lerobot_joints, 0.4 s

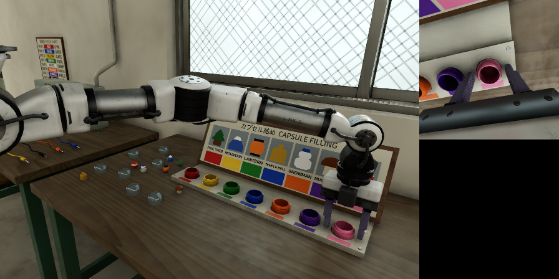R joints 15 91 102 55 -98 -80 -70, 739 -452 30, 1 -1 -100, 2 -100 1, 60. Torso joints 642. Base. Camera 137 -526 416, 75 58 -33, 62 -79 2
{"j1.pos": 15.2, "j2.pos": 91.3, "j3.pos": 101.6, "j4.pos": 54.8, "j5.pos": -97.7, "j6.pos": -80.4, "j7.pos": -70.5, "grip.pos": 55, "t1.pos": 641.7, "forward.pos": 0.0, "left.pos": 0.0, "turn_left.pos": 0.0}

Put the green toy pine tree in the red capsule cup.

{"j1.pos": 14.1, "j2.pos": 92.6, "j3.pos": 100.5, "j4.pos": 56.3, "j5.pos": -98.1, "j6.pos": -81.7, "j7.pos": -70.6, "grip.pos": 55, "t1.pos": 641.8, "forward.pos": -0.2, "left.pos": 0.2, "turn_left.pos": 0.0}
